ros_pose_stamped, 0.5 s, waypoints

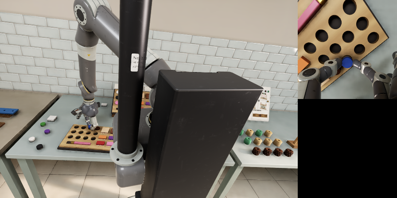R 459 309 46, 5 3 -100, 86 51 6, 24, tips 0 -25 176, 30 111 168, 0 22 178, -30 111 167. Base. Camera -347 206 689, 84 -27 -48, -24 -96 11
pose: {position: {x: 0.4591, y: 0.3087, z: 0.0463}, orientation: {x: 0.494, y: 0.869, z: 0.024, w: 0.014}}
gripper: {position: 0.0238}
thumb: {thumb_x: 0.0000, thumb_y: -0.0247, thumb_z: 0.1760}
index: {index_x: 0.0303, index_y: 0.1112, index_z: 0.1676}
middle: {middle_x: 0.0000, middle_y: 0.0224, middle_z: 0.1784}
ring: {ring_x: -0.0303, ring_y: 0.1112, ring_z: 0.1671}
base: {forward: 0.0000, left: 0.0000, turn_left: 0.000}

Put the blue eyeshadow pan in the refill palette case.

pose: {position: {x: 0.4590, y: 0.3088, z: 0.0450}, orientation: {x: 0.494, y: 0.869, z: 0.024, w: 0.014}}
gripper: {position: 0.0335}
thumb: {thumb_x: 0.0000, thumb_y: -0.0303, thumb_z: 0.1763}
index: {index_x: 0.0303, index_y: 0.1117, index_z: 0.1678}
middle: {middle_x: 0.0000, middle_y: 0.0276, middle_z: 0.1783}
ring: {ring_x: -0.0303, ring_y: 0.1109, ring_z: 0.1673}
